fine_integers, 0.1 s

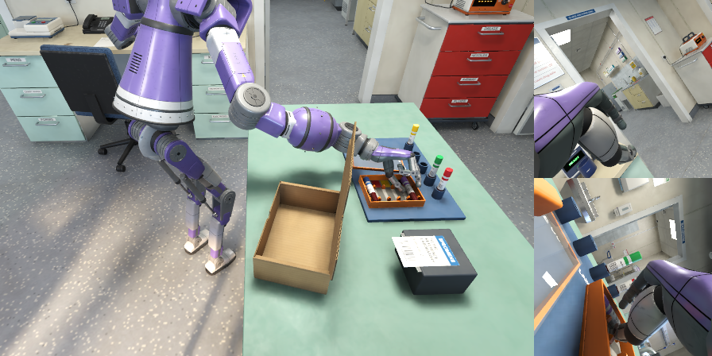R 155 -824 42, -18 -70 -69, 59 -64 50, 16, tips 15 24 124, 15 66 127, 7 45 63, -10 42 56. L 487 349 243, 57 8 -82, -81 -12 -57, 16, tips 15 -25 124, 15 -68 125, 6 -43 75, -10 -40 66. Base. Camera -594 -955 626, 57 50 -65, 66 -75 0
15537,-82378,4220,22957,6665,-5256,1640,1477,2388,12435,1527,6576,12668,665,4480,6303,-1011,4201,5590,48662,34868,24279,-19867,17204,-5444,1551,1480,-2512,12411,1525,-6790,12550,623,-4335,7471,-989,-4033,6592,0,0,0

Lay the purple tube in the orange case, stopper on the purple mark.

15560,-82637,7005,23369,5817,-4322,2783,1634,1593,12505,1483,7136,12649,665,4529,6552,-1012,4152,5837,48673,34825,24302,-19868,17207,-5433,1555,1474,-2505,12412,1470,-6823,12560,617,-4327,7473,-991,-4033,6602,-20,-13,-2
